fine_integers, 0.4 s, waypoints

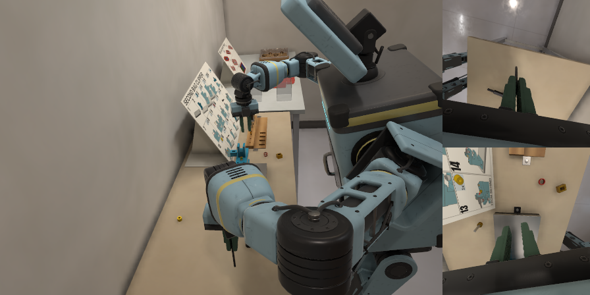R 389 -401 190, 0 1 -100, -96 -27 0, 19. L 367 270 220, 0 0 -100, 100 0 0, 5. Base. Camera 243 826 851, 18 -84 -52, -98 -15 -11
38875,-40080,19025,-24984,18977,67,1856,36709,27049,22011,22269,22159,-79,451,0,0,0

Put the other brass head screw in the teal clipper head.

39138,-53921,13531,-26202,17228,-11,1856,36702,27042,22023,22274,22163,-73,30,-1,-1,0
